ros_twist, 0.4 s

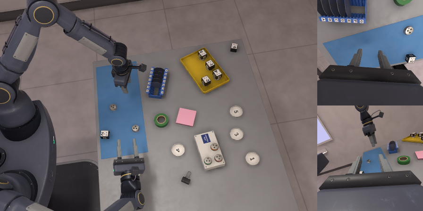R 461 4 144, 0 100 0, 97 0 -25, 48. L 481 282 112, 0 0 -100, -33 -94 0, 44. Base. Camera 601 -512 1326, 0 49 -87, 99 -13 -7

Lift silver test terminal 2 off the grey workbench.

right_twist: {linear: {x: 0.000, y: 0.000, z: 0.000}, angular: {x: 0.00, y: 0.00, z: 0.00}}
right_gripper: {position: 0.048}
left_twist: {linear: {x: -0.155, y: -0.066, z: -0.054}, angular: {x: -0.01, y: -0.01, z: -0.74}}
left_gripper: {position: 0.044}
cmd_vel: {linear: {x: 0.000, y: 0.000}, angular: {z: 0.000}}
